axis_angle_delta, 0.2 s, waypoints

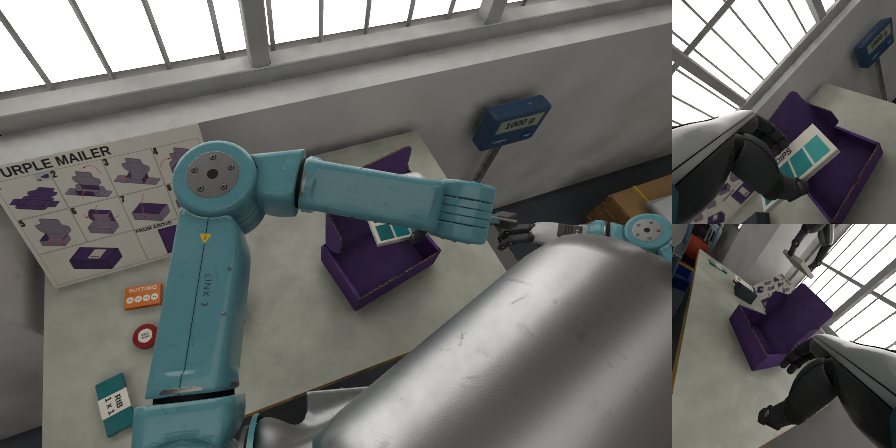R 412 -332 159, 13 23 -97, 46 85 26, 66, tips 15 6 125, 21 87 126, 4 87 125. L 412 -50 322, 2 1 -100, -98 -18 -2, 49, tips 17 -11 124, 22 -75 125, 5 -75 125. Base. Camera 71 128 881, 52 -8 -85, -9 -100 5

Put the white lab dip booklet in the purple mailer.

right position: 0.0 0.1 0.0; thumb: 0.0 0.0 0.0; index: 0.0 0.0 0.0; middle: 0.0 0.1 0.0
left position: 5.0 -0.4 -1.2; rotation: -0.32 -0.25 -0.91 1.0; gripper: 3.5; thumb: 0.0 -2.3 -0.4; index: -0.1 1.5 -0.3; middle: -0.1 0.7 -0.1
base: 0.0 0.0 0.0
